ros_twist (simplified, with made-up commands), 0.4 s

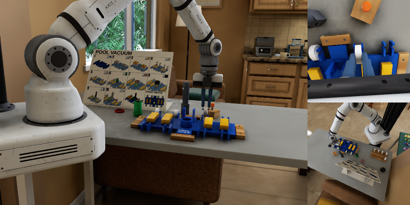R 646 70 901, 0 0 -100, 72 -69 0, 13. Base. Camera -60 -752 1169, 48 84 -24, 87 -49 2

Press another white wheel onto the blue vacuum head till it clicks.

twist: {linear: {x: 0.000, y: 0.000, z: -0.046}, angular: {x: 0.00, y: 0.00, z: 0.00}}
gripper: {position: 0.000}
cmd_vel: {linear: {x: 0.000, y: 0.000}, angular: {z: 0.000}}
